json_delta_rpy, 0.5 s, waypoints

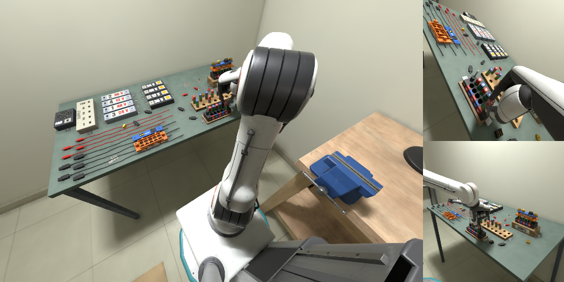R 500 -294 98, 3 1 -100, 89 45 3, 7, tips 21 45 177, 23 83 179, 9 64 89, -14 61 79, -31 59 72. Base. Camera 3 115 589, 50 -32 -80, -54 -84 0

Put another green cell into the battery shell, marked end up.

{"arm": {"position": {"x": 35.3, "y": 36.8, "z": 40.0}, "rotation": {"roll": 0.2, "pitch": -0.2, "yaw": -0.2}, "grip": 0.17, "thumb": {"thumb_x": -0.2, "thumb_y": -8.8, "thumb_z": 0.0}, "index": {"index_x": -1.4, "index_y": 14.1, "index_z": -0.1}, "middle": {"middle_x": 0.1, "middle_y": -0.8, "middle_z": 7.2}, "ring": {"ring_x": 0.0, "ring_y": -2.4, "ring_z": 6.5}, "little": {"little_x": 0.9, "little_y": -2.3, "little_z": 6.4}}, "base": {"forward": 0.4, "left": 0.5, "turn_left": 0.0}}
